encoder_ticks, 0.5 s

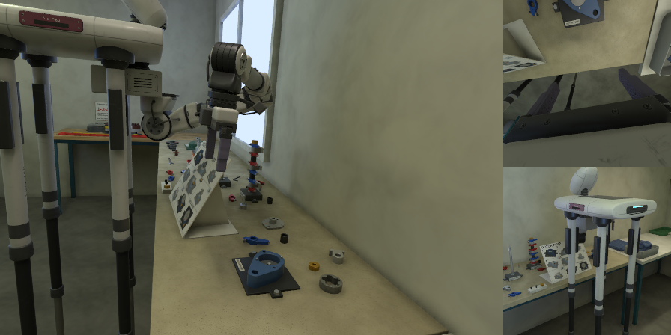R joints 21 109 76 102 -116 -97 -128, 341 -446 315, -8 3 -100, 1 -100 -3, 110. Torso joints 667. Base. Camera 188 -1115 456, 34 92 -22, 94 -33 7
2282,3283,2916,3212,725,939,590,110,667,0,0,2048

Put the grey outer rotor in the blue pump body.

2341,3223,3156,2932,729,1079,847,110,667,0,0,2048
